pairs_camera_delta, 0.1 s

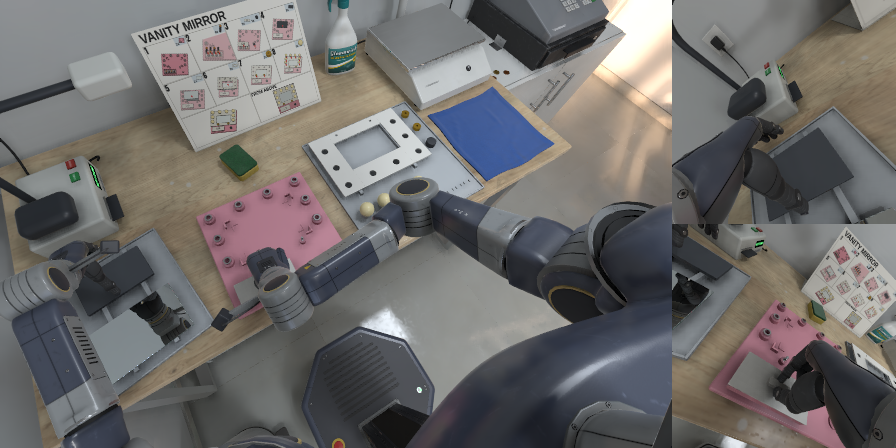R -157 126 694, -7 45 89, -47 -80 37, 0, tips 15 35 124, 16 56 125, 7 45 63, -10 43 56, -22 41 51. L -508 101 678, -3 44 90, 64 70 -32, 96, tips 15 12 123, 21 -106 124, 4 -106 125, -13 -107 122, -28 -104 102. Base. Camera 1611, 3 -44 -90

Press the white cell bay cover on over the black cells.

R: position x=+1 y=-1 z=-1 rotation rx=+0.1 ry=+0.0 rz=+0.0 grip=-1 thumb thumb_x=+1 thumb_y=+13 thumb_z=-4 index index_x=+2 index_y=-13 index_z=-5 middle middle_x=+0 middle_y=+0 middle_z=+0 ring ring_x=+0 ring_y=+0 ring_z=+0 little little_x=+1 little_y=-1 little_z=+1 | L: position x=+0 y=+0 z=+0 | base forward=+0 left=+0 turn_left=+0.0
